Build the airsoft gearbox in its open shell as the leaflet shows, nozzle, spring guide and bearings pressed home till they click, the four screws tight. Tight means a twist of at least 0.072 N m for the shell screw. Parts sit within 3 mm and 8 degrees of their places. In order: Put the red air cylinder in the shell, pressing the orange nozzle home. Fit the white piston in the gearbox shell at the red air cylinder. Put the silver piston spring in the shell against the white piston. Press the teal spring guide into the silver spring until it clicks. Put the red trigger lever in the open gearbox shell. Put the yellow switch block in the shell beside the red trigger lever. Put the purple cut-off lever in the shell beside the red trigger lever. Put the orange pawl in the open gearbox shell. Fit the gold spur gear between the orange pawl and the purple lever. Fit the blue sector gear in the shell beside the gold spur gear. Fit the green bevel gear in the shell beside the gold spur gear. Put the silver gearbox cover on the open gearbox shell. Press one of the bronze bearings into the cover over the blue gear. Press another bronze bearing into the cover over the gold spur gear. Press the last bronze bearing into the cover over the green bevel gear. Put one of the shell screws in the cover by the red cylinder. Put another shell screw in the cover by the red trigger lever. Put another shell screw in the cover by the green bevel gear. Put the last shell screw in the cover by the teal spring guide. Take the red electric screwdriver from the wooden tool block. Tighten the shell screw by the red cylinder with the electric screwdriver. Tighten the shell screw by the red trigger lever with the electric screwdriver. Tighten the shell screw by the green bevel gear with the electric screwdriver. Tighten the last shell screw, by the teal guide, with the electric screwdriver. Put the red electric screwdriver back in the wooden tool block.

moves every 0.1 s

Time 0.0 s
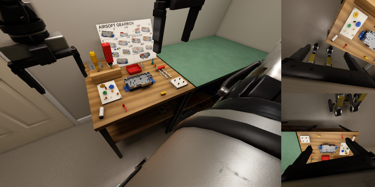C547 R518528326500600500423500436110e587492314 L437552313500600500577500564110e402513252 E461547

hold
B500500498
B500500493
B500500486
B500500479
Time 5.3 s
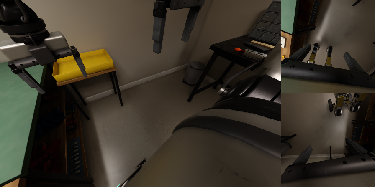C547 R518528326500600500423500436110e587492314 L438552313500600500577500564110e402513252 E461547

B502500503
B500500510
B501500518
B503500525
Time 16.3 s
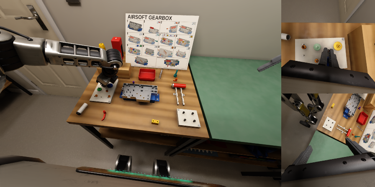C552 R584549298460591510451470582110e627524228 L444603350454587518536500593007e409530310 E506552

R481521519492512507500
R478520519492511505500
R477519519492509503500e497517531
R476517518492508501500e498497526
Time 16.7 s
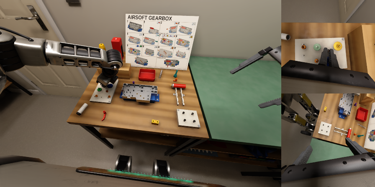C552 R575559306454588505467477592110e626535241 L444604350453587518536500593007e409531310 E506552

R475515517492508499500e497489527
R476515516492508497500e495491529
R478515514492507495500e494493529
R480514513493507494500e493491528
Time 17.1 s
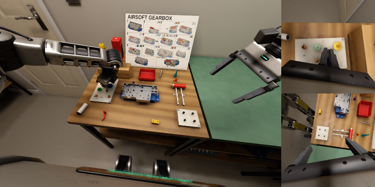C552 R565565313458591499477490597110e624531253 L444604350454587518536500593007e409530310 E506552

R482512512495507492500e492488527
R485511511495507491500e491486525 Le499499500
R489510510496507490500e490484523
R493509509497508490500e490483520
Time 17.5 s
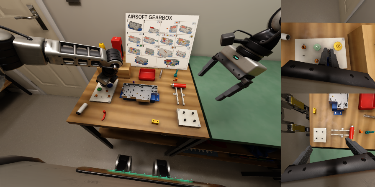C552 R558569318470595496487500599110e620525264 L444603350454587518536500593007e409530310 E506552

R496508508499508490500e490482517
R499508508499507490500e491483514
R502506508500507490500e490482513
R503504507500506490500e491484511
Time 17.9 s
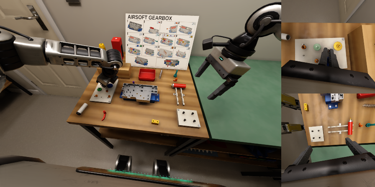C552 R558573321484599497498503600110e616518270 L444604350453587518536500593007e410530310 E506552

R504502506501506491500e492484508
R505502505501505492500e493485506
R505501505501505493500e494487505
R505501504501504494500e495490504
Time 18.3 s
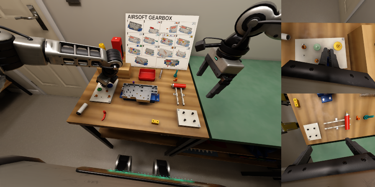C552 R560574323496600499507501600110e613512273 L444604350454587518536500593007e410530310 E506552

R504501503501503496500e496494503
R503500502e498494500
R502500501500501499500e499497500
hold
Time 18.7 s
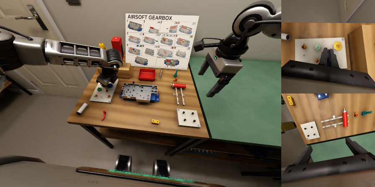C552 R561574324500600500510500600110e612509274 L444603350454587518536500593007e410530310 E506552

hold
hold
R497506507500500500479 L500491500499499500500
R493515516500500500460 L501482499498499497500
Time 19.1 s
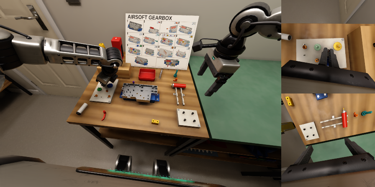C552 R560576326500600500510500599089e611510275 L445601350454587517536500593007e409529310 E506552

R489527529500500500460 L504481497493495485500
R485535540501500500462 L506487494488491473500
R483540545 L508491493485489467500
R483539543 L509493493485489466500
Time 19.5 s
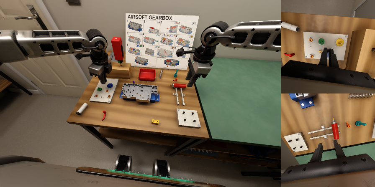C552 R554590343500600500510500599036e601516288 L447595347489599498525505597007e400528304 E506552

R488532532 L510494493485489465500
R493523519 L510495494484489465500
R498512508 L510495494484488465500
L510493495485488465500
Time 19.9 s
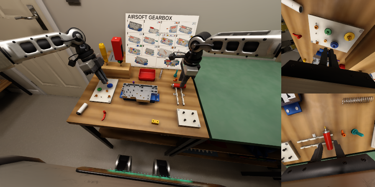C552 R551599350500600500510500599036e593522295 L452593345541589479513517598007e391534297 E506552

L509492495485489466500
L508492496485489466500
L507493497486490469500e496518491
L504494498489492475500
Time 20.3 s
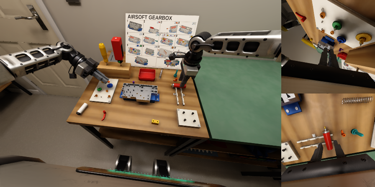C552 R551599350500600501510499599036e593522295 L455590344579555473510531594007e388543292 E506552

R500500500 L502495499494495486500
L501498499498498495500
L501500500
hold
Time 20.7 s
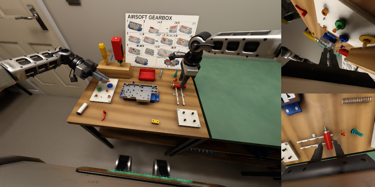C552 R551599350500600501510499599036e593522295 L455589344584547474510534594007e388545291 E506552

hold
hold
R500502500
R500505501
R500509501499500499500
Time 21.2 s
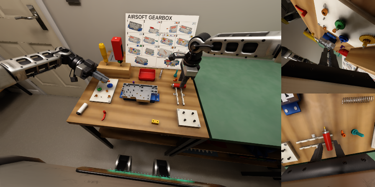C552 R551600350500600500510500599036e593523295 L455589344584547474510534594007e388545291 E506552

R500511500
R499509500
R500506501500501500500
R500503501
